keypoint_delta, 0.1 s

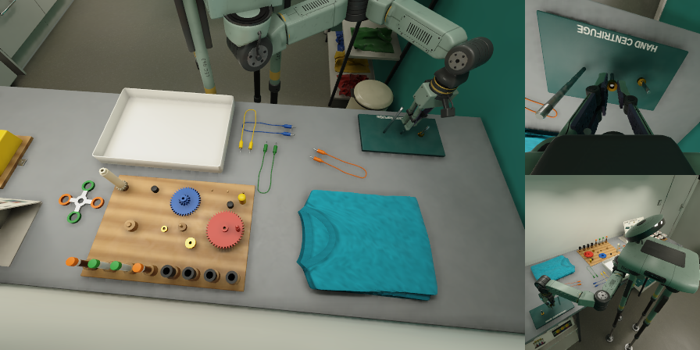R 494 638 509, 1 100 0, 99 -1 14, 15. Base. Camera 720, 0 90 44, 100 0 0

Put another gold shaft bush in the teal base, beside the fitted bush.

R500506500515500502485500498 B500500500
